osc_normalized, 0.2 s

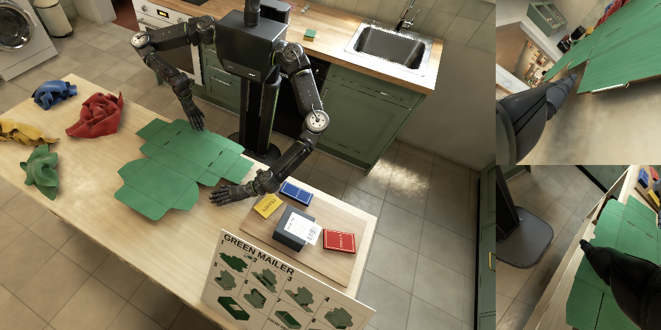R 329 -171 843, -8 -40 -91, 19 89 -41, 24, tips 46 87 62, 22 118 85, 3 129 85, -15 122 81, -34 103 72. L 611 221 793, 16 -24 -96, -54 79 -29, 25, tips 47 -88 62, 23 -121 81, 4 -129 86, -15 -122 82, -34 -104 70. Base. Camera 1068 488 1769, -54 -24 -81, -47 88 5

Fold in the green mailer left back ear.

[0.000, 0.000, -0.003, 0.000, 0.000, 0.000, 0.42, 0.000, 0.000, 0.000, 0.000, 0.000, 0.000, 0.000, 0.000, 0.000, 0.000, 0.000, 0.000, 0.000, 0.000, 0.000, 0.003, -0.002, -0.003, 0.000, 0.000, 0.000, 0.40, 0.000, 0.000, 0.000, 0.000, 0.000, 0.000, 0.000, 0.000, 0.000, 0.000, 0.000, 0.000, 0.000, 0.000, 0.000, 0.000, 0.000, 0.000]
